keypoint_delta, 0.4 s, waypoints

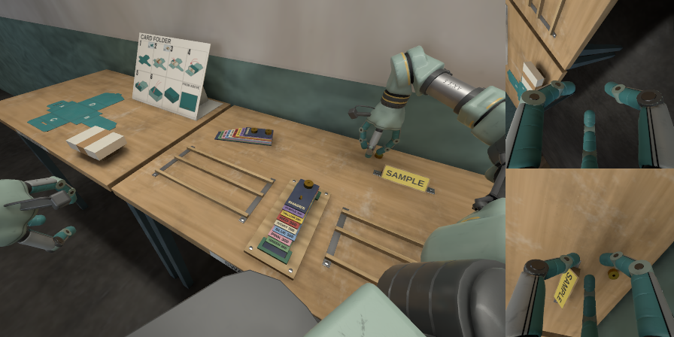R 365 401 537, 0 100 0, 61 1 80, 34, tips 0 -25 147, 21 13 146, -21 12 146. L -353 326 235, -6 84 55, 65 45 -61, 50, tips 0 33 147, 29 -16 147, -28 -17 146. Base. Camera 466, 0 67 75, 100 0 0

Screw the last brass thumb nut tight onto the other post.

R561515540486501511518500490t500499500i501501500m499501500 L500500500503502498497498503t500501500i500500500m500499500 B500500500
